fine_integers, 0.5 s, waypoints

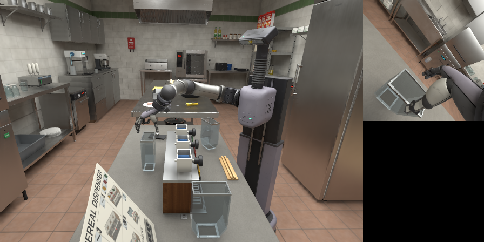R 641 -225 207, 0 0 -100, 74 -67 0, 76, tips 12 -5 104, 20 84 106, 6 84 105, -8 34 55. Base. Camera 1146 510 563, -66 -67 -33, -72 70 2
64067,-22544,20732,-28688,-12766,-10,7602,1236,-474,10448,2011,8385,10553,569,8390,10546,-826,3402,5521,0,0,0

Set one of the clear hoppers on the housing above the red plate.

63834,-22435,16499,-28684,-12787,0,7587,1242,-473,10451,2006,8380,10555,566,8408,10546,-825,3405,5526,10,-7,-4
